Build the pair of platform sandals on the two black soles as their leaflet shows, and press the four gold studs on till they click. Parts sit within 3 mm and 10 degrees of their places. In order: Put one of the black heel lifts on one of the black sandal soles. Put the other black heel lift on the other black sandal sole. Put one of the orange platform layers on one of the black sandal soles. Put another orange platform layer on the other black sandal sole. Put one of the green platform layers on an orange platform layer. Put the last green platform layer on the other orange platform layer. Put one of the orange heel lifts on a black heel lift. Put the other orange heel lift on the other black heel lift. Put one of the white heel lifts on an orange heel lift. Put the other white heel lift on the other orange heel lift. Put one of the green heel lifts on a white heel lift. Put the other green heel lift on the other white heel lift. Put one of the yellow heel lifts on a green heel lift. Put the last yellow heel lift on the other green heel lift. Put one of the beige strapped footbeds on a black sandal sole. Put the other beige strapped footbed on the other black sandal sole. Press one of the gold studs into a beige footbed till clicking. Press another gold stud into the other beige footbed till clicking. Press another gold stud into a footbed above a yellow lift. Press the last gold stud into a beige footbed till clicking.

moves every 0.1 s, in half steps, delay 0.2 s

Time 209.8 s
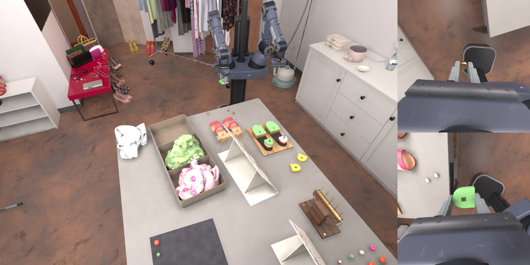C545 R537757646500600500456500590051e525656710 L644757660500600500400500509018e628651720

B511550480
B513556478
B513560476
B514564474
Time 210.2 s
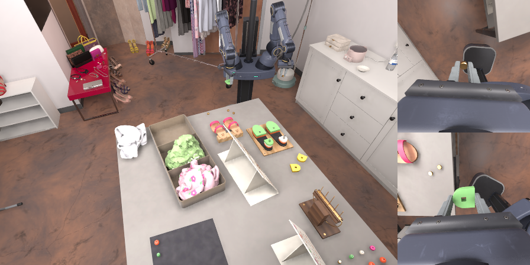C545 R549757644500600500461500592051e541656708 L657757652500600500401500515018e645651713

B515569472
B516570472
B516570472
B516573471
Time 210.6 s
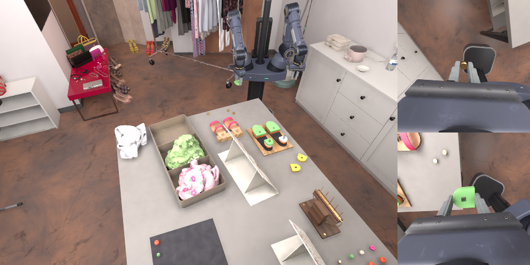C545 R568757638500600500468500595051e564656704 L676757639500600500402500522018e668651700

B516574470
B516572471
B516572471
B516569472
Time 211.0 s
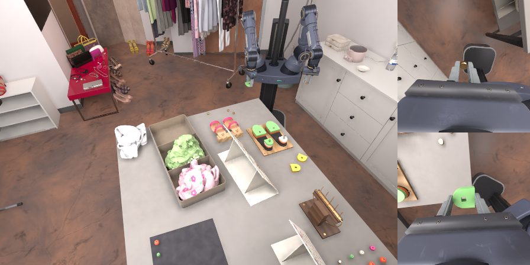C545 R588757631500600500476500597051e589656697 L696757622500600500405500530018e692651685

B515566473
B514564474
B512558477
B512554479
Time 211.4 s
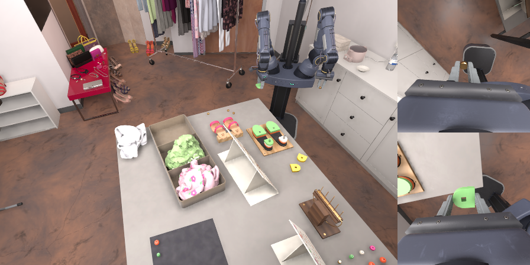C545 R606757622500600500484500599051e614656688 L713757605500600500408500538018e715651667

B511550481
B509543483
B507537485
B506530488
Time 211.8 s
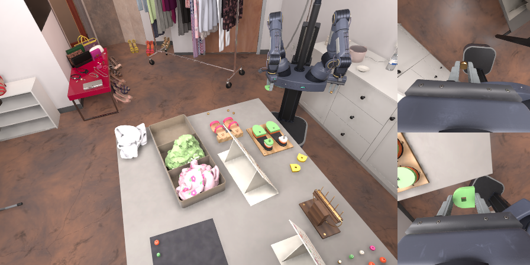C545 R621757614500600501490500600051e632656679 L727757590500600500410500544018e732651652

B505523491
B504516493
B502509496
hold
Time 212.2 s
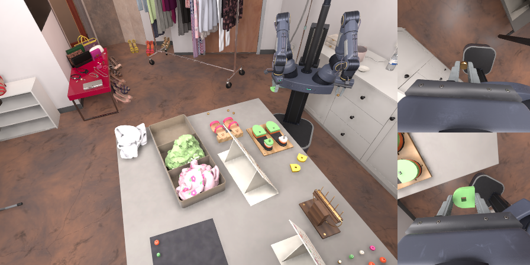C545 R629757609500600501494499600051e642656674 L733757581500600500412500547018e741651643

hold
hold
hold
hold
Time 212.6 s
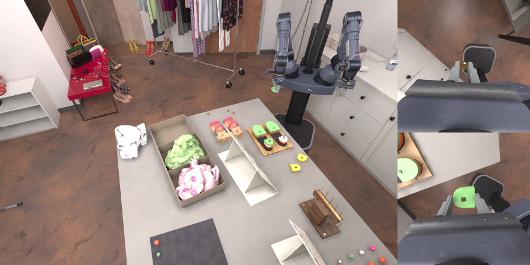C545 R630757609500600500495500600051e644656673 L734757580500600500412500548018e743651641

B503500501
B511500505
B522500511
B534501517
